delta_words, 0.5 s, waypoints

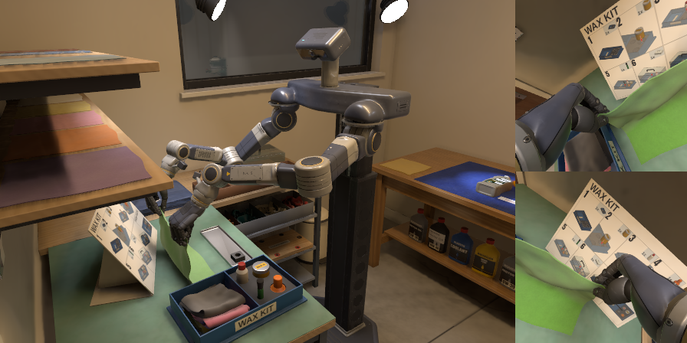R -377 597 1192, 8 99 -11, -84 1 -54, 0, tips 16 38 125, 25 49 125, 5 48 126, -10 43 56, -22 41 51. L -249 596 986, -4 100 8, 88 0 48, 0, tips 14 -39 125, 24 -49 125, 4 -47 126, -10 -43 56, -22 -42 51. Base. Camera 1576, -1 35 94, 100 3 0

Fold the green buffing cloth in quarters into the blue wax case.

R left 24 down 28 near 14 tipaway 0 open 1t501518494i496491497m500491495r500500500l500500500 L left 22 down 28 near 12 tipaway 0t503482494i497508497m501508496r500500500l501501501 B500500500
